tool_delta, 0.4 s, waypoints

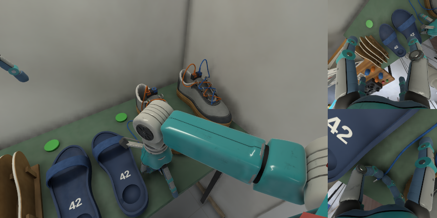R -20 459 214, 0 100 0, 84 0 54, 1, tips 0 -7 110, 91 0 113, 0 8 110, -92 0 112. L -308 151 193, 0 100 0, 81 0 59, 126, tips 0 73 123, 73 0 123, 0 -73 123, -73 0 123. Base. Head -36 44. Camera 463, 0 70 71, 100 0 0

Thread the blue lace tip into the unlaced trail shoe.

R504499442500506500499t500502498i494500504m500496497r504500503 L500500500
